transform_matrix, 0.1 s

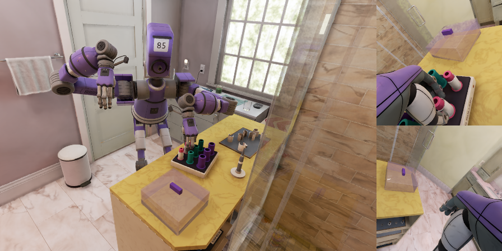R 419 -251 289, 0 0 -100, 99 -14 0, 96, tips 15 -12 123, 21 106 124, 4 106 125, -13 107 122. L 516 89 76, 0 0 -100, -100 -3 0, 25, tips 15 -27 124, 24 -67 125, 7 -67 125, -10 -43 56. Base. Camera 1283 -199 621, -83 31 -47, 30 95 8
right matrix: 0.138 0.990 0.000 0.419 0.990 -0.138 -0.003 -0.251 -0.003 0.001 -1.000 0.289; gripper: 0.096; thumb: 0.015 -0.012 0.123; index: 0.021 0.106 0.124; middle: 0.004 0.106 0.125; ring: -0.013 0.107 0.122
left matrix: 0.030 -1.000 -0.003 0.516 -1.000 -0.030 -0.003 0.089 0.003 0.003 -1.000 0.076; gripper: 0.025; thumb: 0.015 -0.027 0.124; index: 0.024 -0.067 0.125; middle: 0.007 -0.067 0.125; ring: -0.010 -0.043 0.056
base: 0.000 0.000 0.000

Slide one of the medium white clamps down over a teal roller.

left matrix: 0.029 -1.000 -0.001 0.516 -1.000 -0.029 -0.004 0.089 0.004 0.001 -1.000 0.105; gripper: 0.033; thumb: 0.015 -0.022 0.124; index: 0.024 -0.071 0.125; middle: 0.007 -0.071 0.125; ring: -0.010 -0.042 0.061
